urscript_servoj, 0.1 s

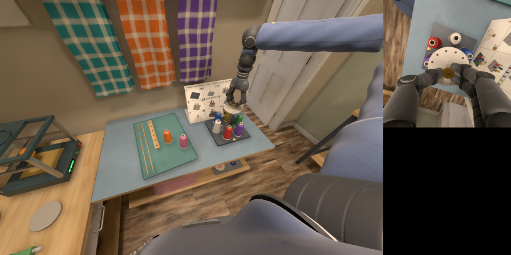R joints 123 63 -126 108 -80 12 115, 686 -503 265, 0 0 -100, 96 28 0, 14, tips 0 -19 176, 15 16 177, -15 18 177. Torso joints 774. Base. Camera 131 -34 760, 65 -21 -73, -31 -95 0
servoj([2.1540, 1.0925, -2.1972, 1.8785, -1.4030, 0.2117, 2.0122])
rq_move(232)
set_thumb([0.000, -0.019, 0.176])
set_index([0.015, 0.016, 0.177])
set_middle([-0.015, 0.018, 0.177])
set_torso([0.774])
set_base([0.000, 0.000, 0.0000])

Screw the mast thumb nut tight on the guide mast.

servoj([2.1474, 1.0921, -2.1881, 1.8760, -1.4067, 0.2121, 2.1075])
rq_move(255)
set_thumb([0.000, 0.002, 0.167])
set_index([0.015, 0.003, 0.172])
set_middle([-0.015, 0.006, 0.173])
